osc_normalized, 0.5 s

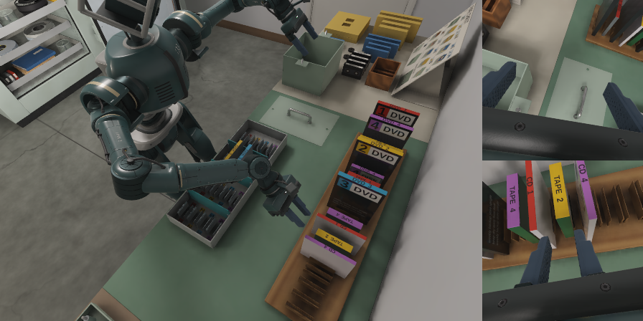R 673 -239 147, 70 -8 -71, -11 -99 0, 30. L 484 381 293, 70 0 -71, -1 -100 0, 110. Base. Camera 715 -613 892, -31 52 -79, 90 43 -7

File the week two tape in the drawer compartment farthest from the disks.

[0.069, -0.012, -0.049, 0.002, 0.002, -0.039, 0.46, 0.000, 0.000, 0.000, 0.000, 0.000, 0.000, -1.00, 0.000, 0.000, 0.000]
